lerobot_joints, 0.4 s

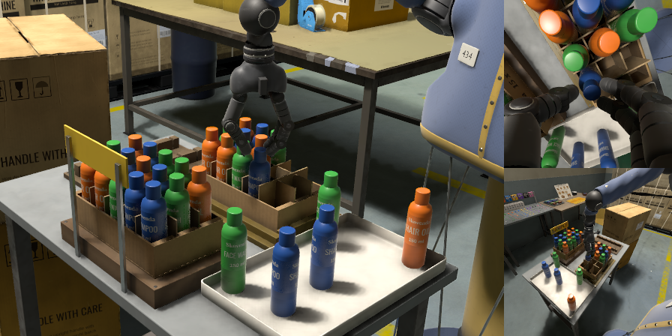R joints 127 25 -123 116 -61 24 13, 671 -78 185, -2 1 -100, -96 28 2, 27, tips 0 -25 177, 15 26 178, -15 24 178. Torso joints 606. Base. Camera 1288 1063 706, -43 -81 -40, -89 46 3
{"j1.pos": 127.0, "j2.pos": 24.8, "j3.pos": -123.0, "j4.pos": 115.6, "j5.pos": -61.4, "j6.pos": 24.4, "j7.pos": 13.2, "grip.pos": 18, "thumb_x.pos": 0.0, "thumb_y.pos": -24.6, "thumb_z.pos": 176.8, "index_x.pos": 15.2, "index_y.pos": 25.9, "index_z.pos": 177.8, "middle_x.pos": -15.2, "middle_y.pos": 24.3, "middle_z.pos": 177.8, "t1.pos": 606.0, "forward.pos": 0.0, "left.pos": 0.0, "turn_left.pos": 0.0}

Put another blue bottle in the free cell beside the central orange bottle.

{"j1.pos": 127.2, "j2.pos": 21.4, "j3.pos": -120.0, "j4.pos": 112.5, "j5.pos": -63.2, "j6.pos": 25.9, "j7.pos": 21.1, "grip.pos": 20, "thumb_x.pos": 0.0, "thumb_y.pos": -27.0, "thumb_z.pos": 176.7, "index_x.pos": 15.2, "index_y.pos": 26.2, "index_z.pos": 177.8, "middle_x.pos": -15.2, "middle_y.pos": 25.1, "middle_z.pos": 177.8, "t1.pos": 606.3, "forward.pos": 0.0, "left.pos": 0.0, "turn_left.pos": 0.0}
